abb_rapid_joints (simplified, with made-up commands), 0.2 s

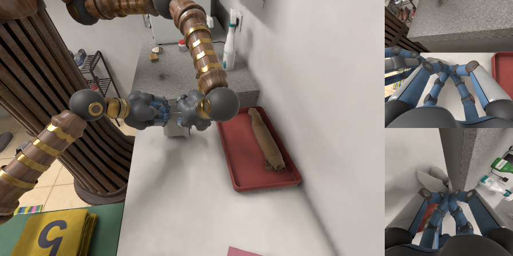R joints 63 66 -94 139 62 -55 27, 542 -9 958, 32 71 -63, 51 43 74, 1, tips 0 -13 175, 11 1 174, -1 8 173, -10 -2 173. L joints -3 100 -122 60 127 -115 -52, 621 14 956, -55 49 -67, 42 86 28, 2, tips 0 10 174, 11 2 175, 0 -11 174, -12 3 175. Torso joints 252. Base. Camera 834 -445 1419, -26 62 -74, 94 33 -5
T_ROB_R: MoveAbsJ [62.7,66.0,-94.4,139.3,61.7,-55.2,27.5], v10, fine, tool0;
T_ROB_R: g_MoveTo 1.4;
T_ROB_R: Set_thumb [0.0,-12.7,175.2];
T_ROB_R: Set_index [10.8,0.8,174.1];
T_ROB_R: Set_middle [-0.9,8.3,173.0];
T_ROB_R: Set_ring [-9.7,-2.5,173.3];
T_ROB_L: MoveAbsJ [-3.2,99.8,-121.5,60.4,127.2,-114.7,-52.4], v10, fine, tool0;
T_ROB_L: g_MoveTo 1.7;
T_ROB_L: Set_thumb [0.0,10.3,173.8];
T_ROB_L: Set_index [10.8,1.6,174.7];
T_ROB_L: Set_middle [0.3,-11.1,174.2];
T_ROB_L: Set_ring [-12.3,3.5,174.6];
Set_torso [251.6];
Set_base [0.0,0.0,0.0];

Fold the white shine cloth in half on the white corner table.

T_ROB_R: MoveAbsJ [63.7,65.1,-94.7,139.2,62.6,-53.9,26.7], v20, fine, tool0;
T_ROB_R: g_MoveTo 0.1;
T_ROB_R: Set_thumb [0.0,0.0,167.2];
T_ROB_R: Set_index [-7.7,0.1,161.9];
T_ROB_R: Set_middle [0.4,-8.5,161.7];
T_ROB_R: Set_ring [7.3,-0.4,162.0];
T_ROB_L: MoveAbsJ [-5.3,101.1,-126.1,59.1,130.0,-114.8,-53.6], v100, fine, tool0;
T_ROB_L: g_MoveTo 0.0;
T_ROB_L: Set_thumb [0.0,0.6,167.6];
T_ROB_L: Set_index [-8.8,-0.1,161.4];
T_ROB_L: Set_middle [-0.1,8.6,161.3];
T_ROB_L: Set_ring [7.7,-0.4,161.2];
